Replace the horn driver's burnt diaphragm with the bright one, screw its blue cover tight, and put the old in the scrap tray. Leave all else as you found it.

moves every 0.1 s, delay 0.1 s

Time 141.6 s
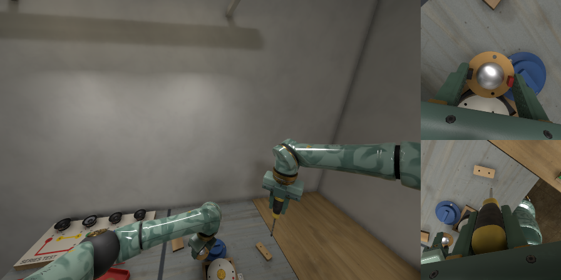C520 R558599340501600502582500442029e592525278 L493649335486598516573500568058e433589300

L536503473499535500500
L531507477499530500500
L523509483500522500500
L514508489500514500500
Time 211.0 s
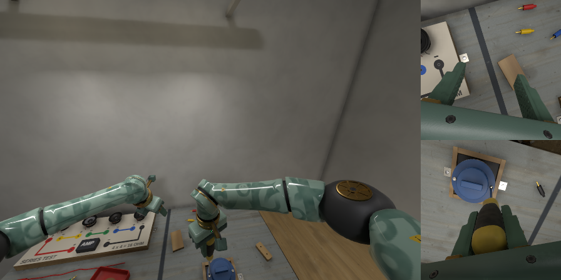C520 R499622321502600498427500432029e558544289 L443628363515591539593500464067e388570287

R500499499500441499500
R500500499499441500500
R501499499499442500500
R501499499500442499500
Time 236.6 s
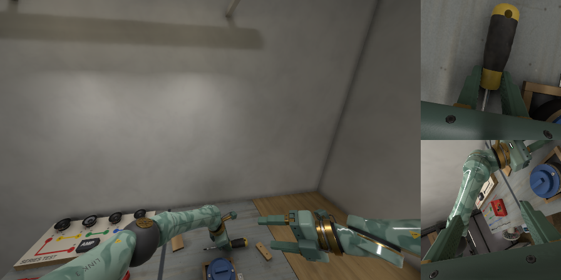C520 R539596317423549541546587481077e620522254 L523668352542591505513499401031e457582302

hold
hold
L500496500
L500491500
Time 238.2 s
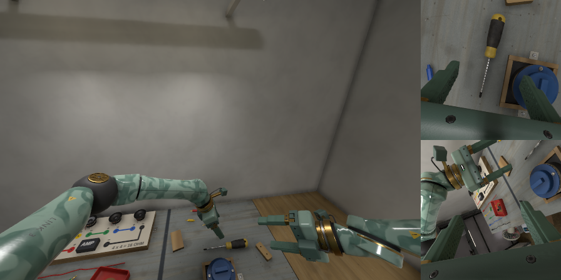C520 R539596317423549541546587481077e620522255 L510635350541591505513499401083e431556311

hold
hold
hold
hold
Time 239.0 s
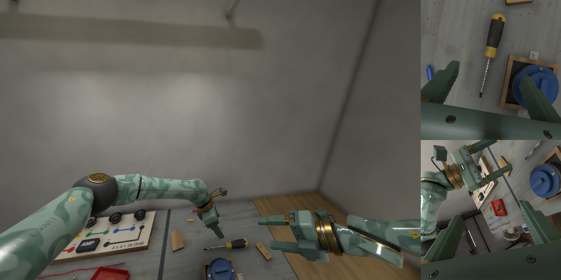C520 R539596317423549541546587481077e620522254 L510635350541591505513499401083e431556311

done
